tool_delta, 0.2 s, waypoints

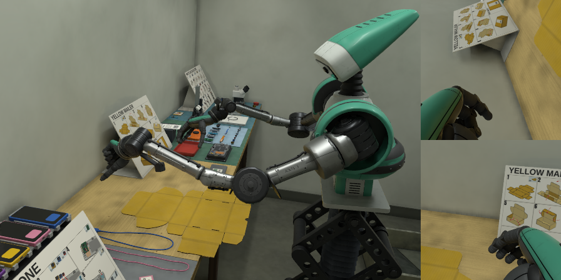R -54 546 1501, -26 82 -52, -94 -8 34, 76, tips 15 1 124, 21 93 126, 4 92 125, -13 92 122, -27 91 108. L -296 526 1138, -67 74 4, 1 6 -100, 38, tips 15 -10 124, 15 -83 126, 6 -43 74, -10 -40 66, -21 -39 59. Base. Camera 1540, 2 33 94, 100 -6 0

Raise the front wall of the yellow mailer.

R490503517499501500501t500499500i500500500m500500500r500500500l499503499 L547486482498505486500t501500500i500500500m500500500l500500500 B500500500
